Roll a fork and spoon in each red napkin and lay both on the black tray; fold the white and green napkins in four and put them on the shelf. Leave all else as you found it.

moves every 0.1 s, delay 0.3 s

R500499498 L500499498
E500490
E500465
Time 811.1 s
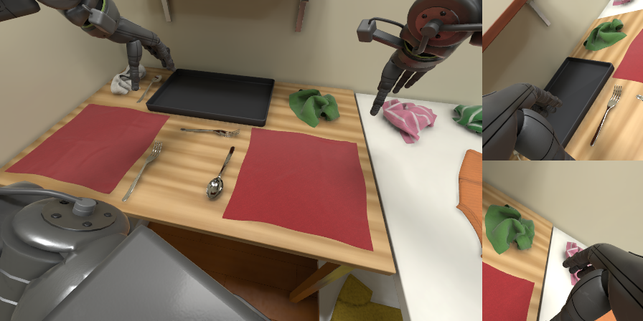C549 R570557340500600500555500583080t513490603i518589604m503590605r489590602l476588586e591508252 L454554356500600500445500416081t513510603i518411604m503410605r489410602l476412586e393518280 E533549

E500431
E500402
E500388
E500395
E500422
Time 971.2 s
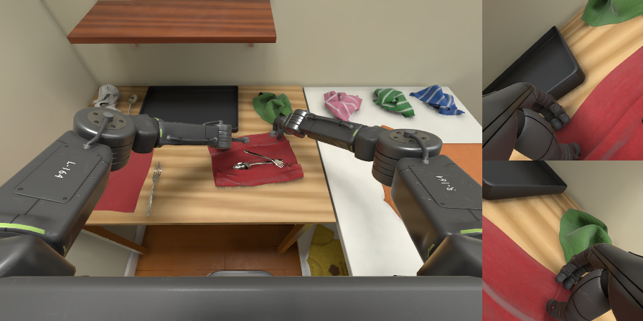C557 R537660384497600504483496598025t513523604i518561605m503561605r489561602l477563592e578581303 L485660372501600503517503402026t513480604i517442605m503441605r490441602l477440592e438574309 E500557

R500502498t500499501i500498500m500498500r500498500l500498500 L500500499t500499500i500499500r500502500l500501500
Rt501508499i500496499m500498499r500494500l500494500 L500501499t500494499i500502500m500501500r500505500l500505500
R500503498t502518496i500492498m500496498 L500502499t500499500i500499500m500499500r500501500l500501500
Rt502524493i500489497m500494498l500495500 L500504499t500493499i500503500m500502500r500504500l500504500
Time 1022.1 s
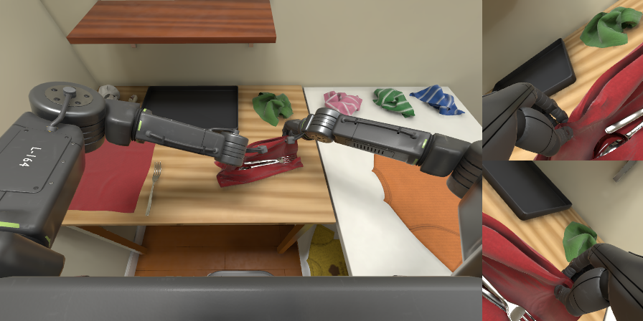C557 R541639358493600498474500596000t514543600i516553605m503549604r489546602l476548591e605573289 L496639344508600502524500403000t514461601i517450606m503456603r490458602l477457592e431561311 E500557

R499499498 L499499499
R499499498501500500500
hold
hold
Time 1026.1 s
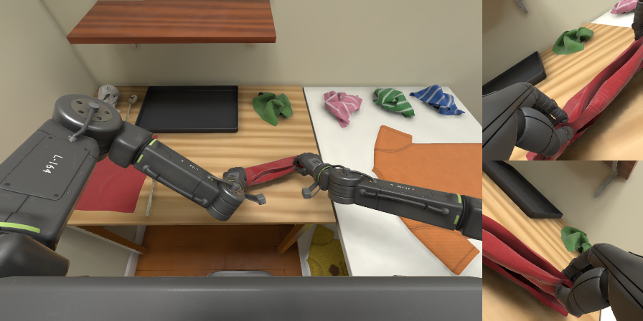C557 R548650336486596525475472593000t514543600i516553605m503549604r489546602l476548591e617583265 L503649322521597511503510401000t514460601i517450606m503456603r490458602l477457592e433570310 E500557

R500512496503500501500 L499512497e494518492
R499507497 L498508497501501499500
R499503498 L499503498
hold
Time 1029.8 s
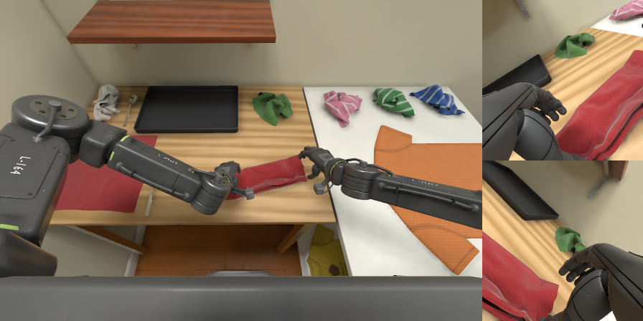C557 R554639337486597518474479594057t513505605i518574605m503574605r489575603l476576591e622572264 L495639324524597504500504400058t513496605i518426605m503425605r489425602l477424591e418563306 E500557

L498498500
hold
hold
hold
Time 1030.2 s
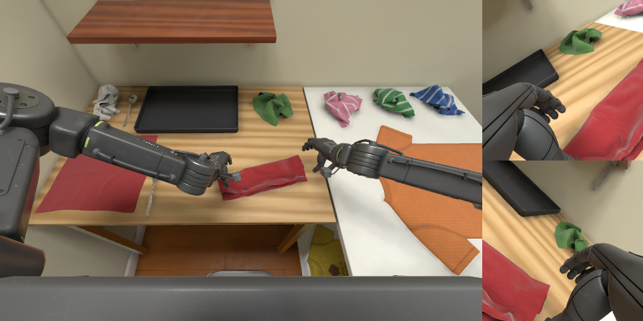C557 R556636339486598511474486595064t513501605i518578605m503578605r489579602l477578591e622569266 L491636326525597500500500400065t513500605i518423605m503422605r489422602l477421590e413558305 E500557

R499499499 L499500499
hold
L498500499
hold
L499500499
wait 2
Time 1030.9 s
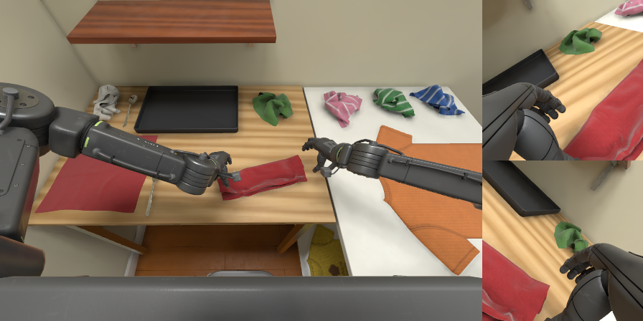C557 R556636339486598511474486595065t513501605i518578605m503578605r489579602l477577591e622569266 L491636327524597500500500400065t512500605i518423605m503422605r489422602l477421590e413558305 E500557

R498501498498500499500t500503500i500499500m500499500r500498500l499502500 L501502498499500501500t500497500i500501500m500501500r500501500l500501500
R495504497496500498500t500513501i500494501m500496500r500496500l499499500 L504504498498499501500t500488501i499506501m500503500r500503500l500503501
R493506496494500498500t500503500i500497500 L507506498497498502500t500496500i500503500
R491508496493500497500t500507500i500496500r500495500l500496501 L509507497496498503500t500492500i500504500m500503500r500505500l500504501
R490508495492500497500t500497499i500502499m500498500r500499500 L510508497495498504500t500503499i500498499r500502500
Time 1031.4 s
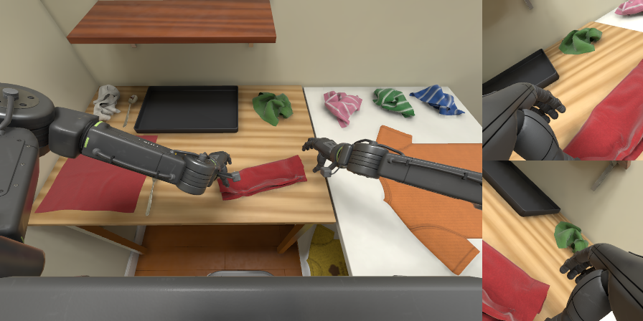C557 R556636339487599510474487596063t513502605i518577605m503578605r489578602l477578591e621569267 L491637327524597499500499400063t513498605i518423605m503423605r489422602l477422590e414559305 E500557

R489509495491500496500t500501500i500497500m500495500r500496500l500495501 L511509496493498504500t500498500i500503500m500505500r500505500l500505500
R488510494490500496500t500502500i500496500r500495500l500496500 L512510496493498504500t500498500i500504500m500505500r500505500l500504500e521502508
R487511493490500496500m500495500l500496500 L513511496493498504500m500505500r500505500l500505500e523502508
R486512493490499496500i500496500m500495500r500495500l500496500 L513512496493498504500t500497500i500504500m500505500r500505500l500504500e523504507
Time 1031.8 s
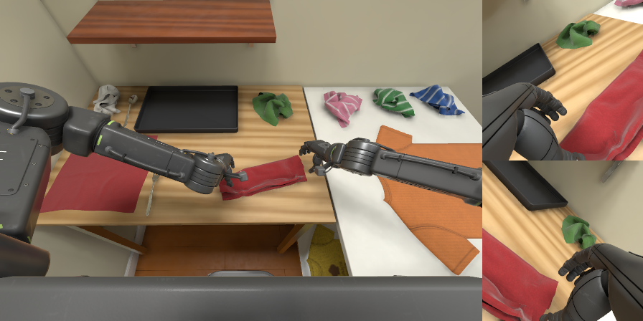C557 R553639337490599501474496596054t513508605i518574605m503574605r489573602l477574592e619570271 L494640326520598495503494400054t513492605i518426605m503426605r489427602l477426592e419560307 E500557

R487512493490499496500t500503500i500496500m500495500r500495500l500496500e487503519 L513512496493497504500t500497500i500504500m500505500r500505500l500506500e522505506
R488512494490499496500t500503500i500495500m500495500r500495500l500496500 L512512496493498503500t500497500i500505500m500505500r500505500l500504500e521505505
R489512494491500497500t500503500i500495500m500495500r500495500l500496500 L511512496494498503500t500496500i500505500m500505500r500505500l500504500e520506504
R490512494492500497500t500504500i500495500m500495500r500496500l500497500 L510512496495499503500t500496500i500505500m500505500r500504500e516509502
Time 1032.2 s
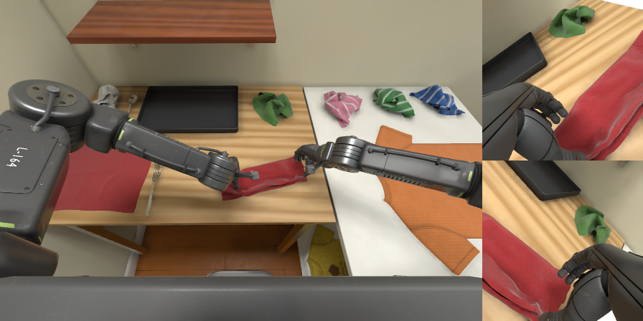C557 R549643335494599491473507596046t513510605i518569606m503568605r489568602l477569592e616572275 L498643325516598488505487401046t513490605i518431606m503432605r489432602l477432592e425561309 E500557

R491512494494500497500t500505500i500495500m500496500r500497500l500497500 L509512496496499502500t500496500i500505500m500504500r500503500l500502500e514509501
R494512495495500498500t500505500 L506512496497499502500i500502500m500501500
R495512495t500506499i500496499m500498499 L504512496498499501500t501488498i500507499m500503499
R497512496498500499500t501516496i500491498m500495499 L502512497t500498500i500501500m500501500
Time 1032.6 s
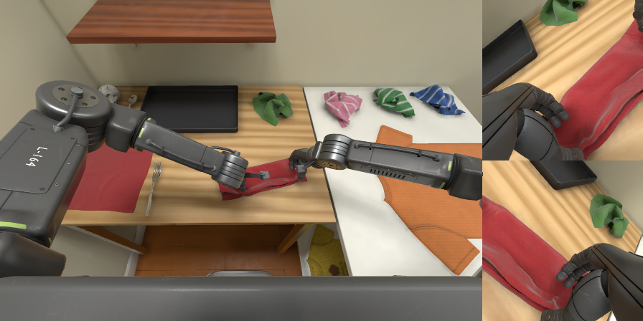C557 R546647333498598479473519594037t513513605i518563606m503562605r489562603l477564592e612573281 L502647323513597480509479403036t513486605i518437606m503438605r489438602l477437592e432563311 E500557

R498512496t500501500i500500499m501500500 L501512497t500499500
R499512497i500503501m500501501 L500512497
R500512497i500505501 L499512498
R500510497m500501500 L499510498t500501500
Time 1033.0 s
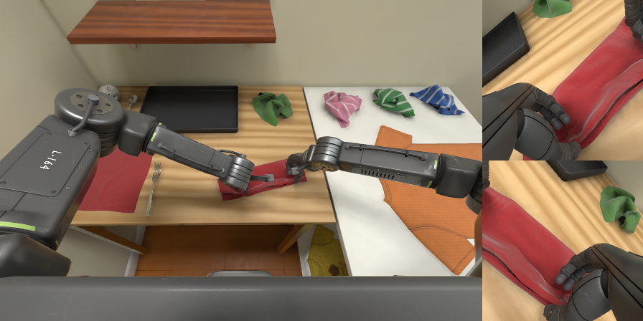C557 R544653332500597475474525593018t513525603i518555604m503557605r489561602l477562592e609576283 L504653322511597477510476403025t513479604i518442605m503441605r489440602l477438592e436567311 E500557

R500508497 L500508497
R501505495 L501505495
R501502493 L501503493
R502501490 L502501490
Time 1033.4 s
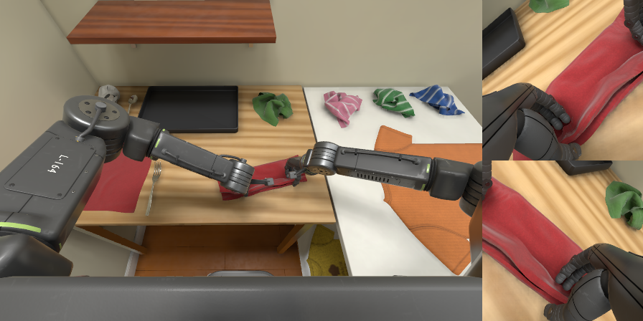C557 R544656331500597474474525593027t513519605i518560605m503559606r489561602l477562592e608577283 L504657322511597477510476403027t513480605i518441606m503441605r489440602l477438592e436570310 E500557

R503500489 L502500488
R503500487 L503500487e505501501
R503500487 L503500487
R503500487 L503500488
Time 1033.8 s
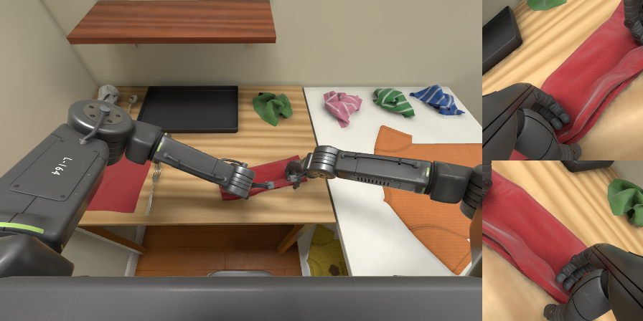C557 R545658329500597474474525593028t513519605i518560605m504560605r489561602l477562592e609578281 L505658320511597477510476403028t513481605i518441606m503441605r489440602l477438592e437571310 E500557

R503499488 L503500487
R503499487 L503500487
R503499487 L503500487
R503500487 L503500487
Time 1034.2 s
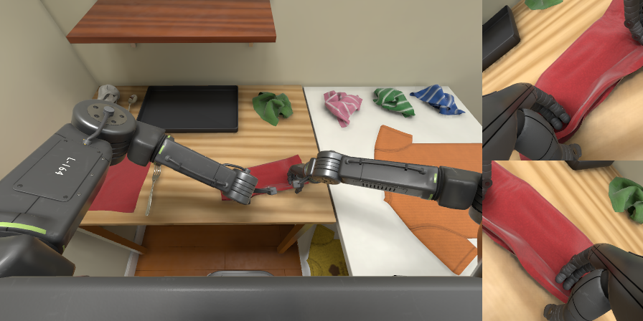C557 R546658325500597475474525593028t513519605i518560605m504560605r489561602l477562592e611578279 L506658316511597478510476403028t513481605i518441606m503441605r489440602l477438592e438571310 E500557

R502500488 L503500488
R502500490 L502499489
R502499492 L501499492
R501499494 L500500495
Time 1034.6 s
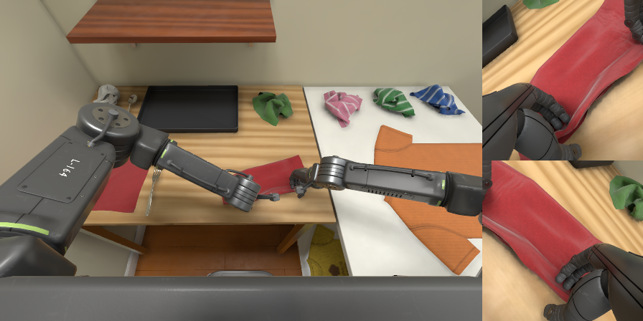C557 R547658321500597475474525593028t513519605i518560605m504560605r489561602l477562592e613577276 L507658311511597478510476403028t513481605i518440606m503441605r489440602l477438592e440573309 E500557

L500500497
hold
hold
hold
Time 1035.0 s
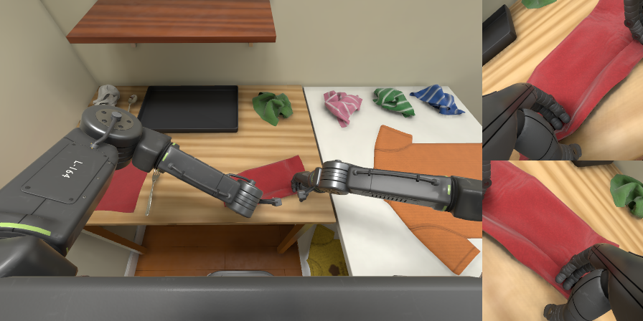C557 R548658318500597475474525593028t513519605i518560605m504560605r489561602l477562592e614577274 L508658309511597477510476403028t513481605i518440606m503441605r489440602l477438592e440574309 E500557

hold
hold
R500499496 L500500496
R501500493 L501500493
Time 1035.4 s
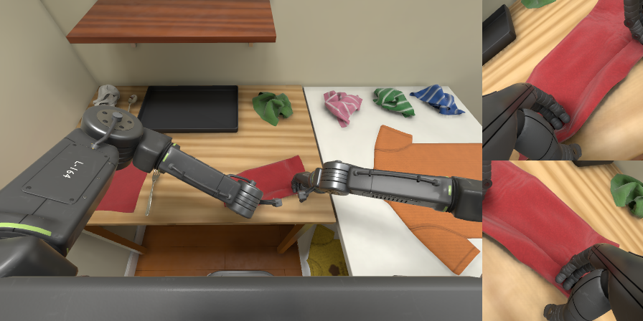C557 R548658318500597474474525593028t513519605i518560605m504560605r489561602l477562592e614577274 L508658309511597477510476403028t513481605i518440606m503441605r489440602l477438592e440574309 E500557

R502500488 L502499489e505500500
R503500486 L502499486
R504500484500500501500 L503499484
R504500483 L504500483499500500500
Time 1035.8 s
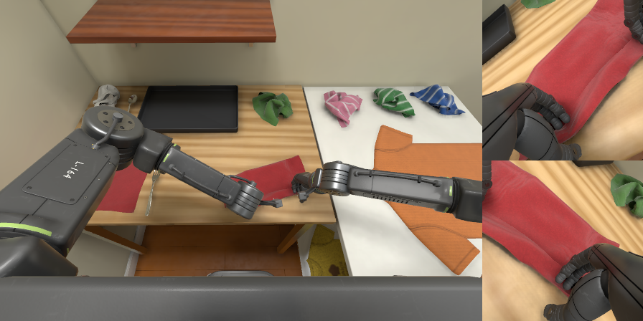C557 R549658317500597474474525593028t513519605i518560605m504560605r489561602l477562592e615577273 L509658308511597477510476403028t513481605i518440606m503441605r489440602l477438592e441575309 E500557

R504500482 L504500483
R504499482501499500500 L504500483
R504499483 L503499484
R504499484 L504499486
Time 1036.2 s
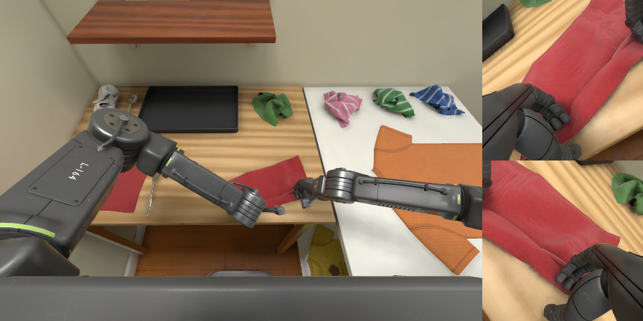C557 R550658312500597474474525593028t513519605i518560605m504560605r489561602l477562592e617576270 L510658303511597477510476403028t513481605i518440606m503441605r489440602l477438592e443576309 E500557

R503498486 L503498487e508501500
R503497488e504494496 L503497487
R502494490 L502494489
R502492492t500499500i500501500m500501500r500501500l500501500 L501492492t500501500i500499500m500499500r500499500l500499500
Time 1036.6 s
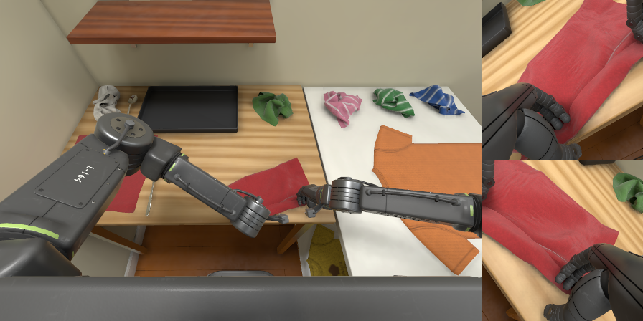C557 R552658306500597476473524593028t513519605i518560605m504560605r489561602l477562592e619575266 L512658298511597477510476404028t513481605i518440606m503441605r489440602l477438592e445578308 E500557

R501489497 L499490497
R500488503501500500500t500498500i500502500m500502500r500502500l500502500 L497488501501500499500t500502500i500498500m500498500r500498500l500498500
R500485512502500501500t500497500i500503500m500503500r500503500l500503500 L493485507502500499500t500503500i500497500m500497500r500497500l500497500
R500482518503500502500i500502500m500502500r500501500l500502500 L490483512503501498500t500502500i500498500m500498500r500498500l500499500
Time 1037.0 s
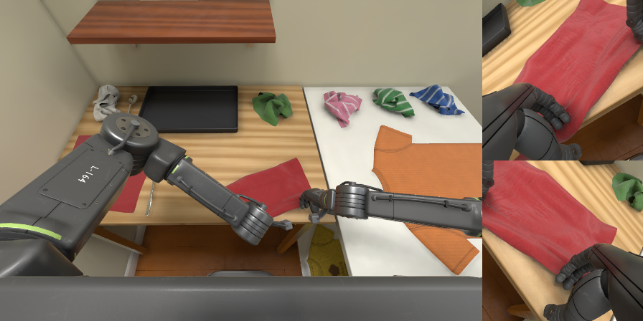C557 R553657303500597475473524593028t513519605i518560605m504560605r489561602l477562592e620574265 L512657294511597477510476404028t513481605i518440606m503440605r489440602l477438592e446578308 E500557

R501480524504501503500t500494500i500505500m500505500r500505500l500505500 L487481516503501498500t500506500i500495500m500494500r500495500l500495500
R500479527505501503500t500498500i500502500m500502500r500501500l500502500 L485479518504501498500t500502500i500498500m500498500r500499500l500499500e480479505
R500478530505500503500t500493500i500506500m500507500r500507500l501506500 L484479519504500497500t500507500i500494500m500494500r500494500l501494500e482472506
R500479530506500502500t500498500i500501500m500502500r500502500l501501500 L484479520505500497500t500501500i500499500m500499500r500499500l501499500e485468506
